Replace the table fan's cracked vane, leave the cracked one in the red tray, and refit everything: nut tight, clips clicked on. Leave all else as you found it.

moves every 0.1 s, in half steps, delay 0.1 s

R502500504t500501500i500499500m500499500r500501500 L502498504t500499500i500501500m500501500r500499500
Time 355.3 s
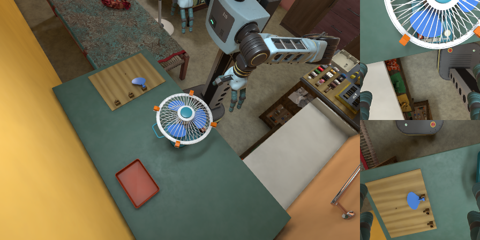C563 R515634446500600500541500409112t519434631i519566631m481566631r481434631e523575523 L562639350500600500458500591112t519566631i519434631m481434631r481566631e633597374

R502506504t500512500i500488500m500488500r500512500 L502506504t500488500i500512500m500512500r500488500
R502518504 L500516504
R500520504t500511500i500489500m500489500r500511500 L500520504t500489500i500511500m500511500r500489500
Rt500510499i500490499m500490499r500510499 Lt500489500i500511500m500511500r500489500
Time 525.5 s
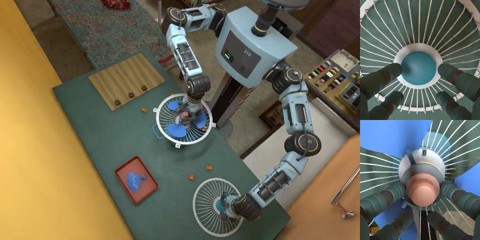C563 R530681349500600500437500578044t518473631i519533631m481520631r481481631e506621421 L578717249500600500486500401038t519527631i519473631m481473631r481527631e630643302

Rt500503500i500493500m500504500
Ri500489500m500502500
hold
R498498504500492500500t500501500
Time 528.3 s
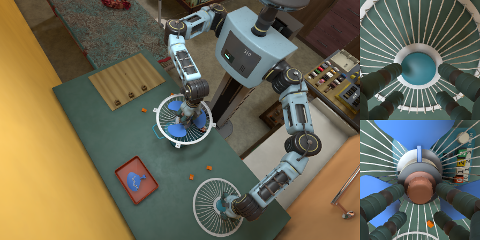C563 R529680343500600500580500560033t518475631i519525631m481524631r481476631e508629417 L578716249500600500486500401038t519527631i519473631m481473631r481527631e630643302

R509500525500356500500e489506511
R505500524500364500500t500504500i500494499m500496500r500505500e489508511
R502500518500404500500e493502509
R501498510500450498500t500504500m500496500e498500502
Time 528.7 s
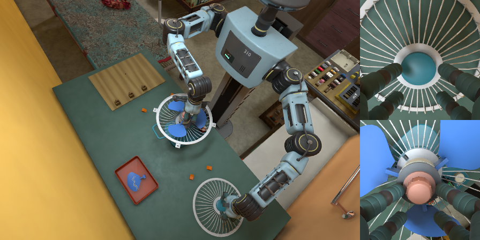C563 R531680346500600500505500600032t518476631i519524631m481524631r481477631e506630419 L578716249500600500486500401038t519527631i519473631m481473631r481527631e630643302

Rt500504500i500495500m500496500r500505500e500504500
Rt500504500m500496500r500505500
Rt500499500i500501500m500496500
Rm500496500r500505500
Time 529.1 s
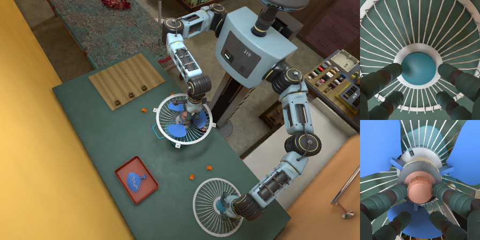C563 R531680347500600500483500599023t518480631i519520631m481519631r481483631e506630420 L578716249500600500486500401038t519527631i519473631m481473631r481527631e630643302

Rm500496500r500505500
Rm500496500
Rm500496500r500505500
Rm500496500r500505500
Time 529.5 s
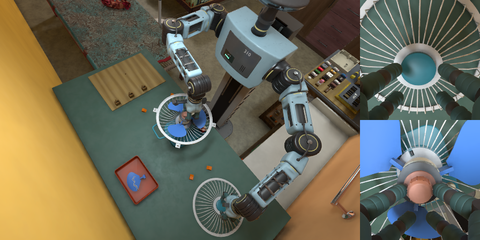C563 R531680347500600500483500599026t518479631i519521631m481514631r481488631e506630420 L578716249500600500486500401038t519527631i519473631m481473631r481527631e630643302

Rm500496500
Rm500496500r500505500
Rm500496500r500504500
Rm500496500
